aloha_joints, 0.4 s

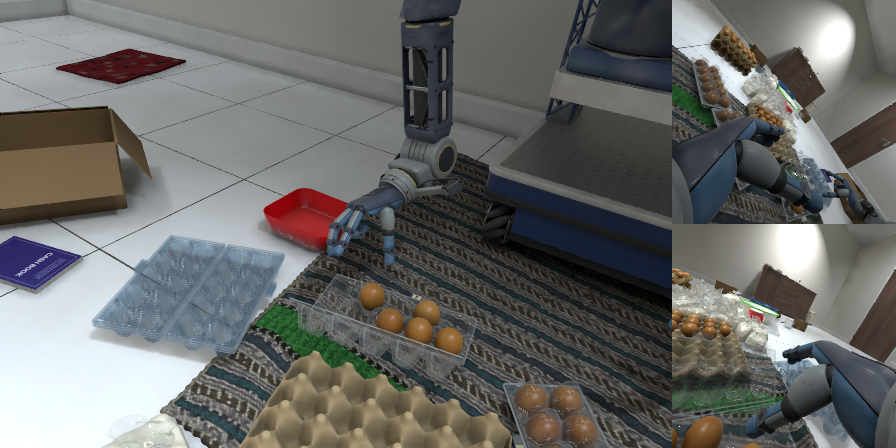R joints 43 85 5 103 -31 -69 21, 666 -351 140, 55 24 -80, 77 -53 37, 81, tips 12 -11 103, 20 89 104, 6 90 105, -8 34 55. L joints 34 95 10 111 -79 -84 76, 566 53 225, 11 -98 13, -98 -9 18, 81, tips 13 10 103, 18 -89 104, 3 -89 105, -11 -90 102. Torso joints 26. Camera 1249 -39 592, -72 -45 -52, -57 82 7
[0.600, 1.651, 0.174, 1.945, -1.372, -1.470, 1.326, 1.00, 0.013, 0.010, 0.103, 0.018, -0.089, 0.104, 0.003, -0.089, 0.105, -0.011, -0.090, 0.102, 0.757, 1.486, 0.095, 1.806, -0.538, -1.213, 0.374, 1.00, 0.012, -0.011, 0.103, 0.020, 0.089, 0.104, 0.006, 0.090, 0.105, -0.008, 0.034, 0.055, 0.026]

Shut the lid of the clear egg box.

[0.600, 1.651, 0.174, 1.945, -1.372, -1.470, 1.326, 1.00, 0.013, 0.010, 0.103, 0.018, -0.089, 0.104, 0.003, -0.089, 0.105, -0.011, -0.090, 0.102, 0.682, 1.420, 0.013, 1.773, -0.649, -1.135, 0.301, 1.00, 0.012, -0.010, 0.103, 0.020, 0.089, 0.104, 0.006, 0.090, 0.105, -0.008, 0.034, 0.055, 0.026]
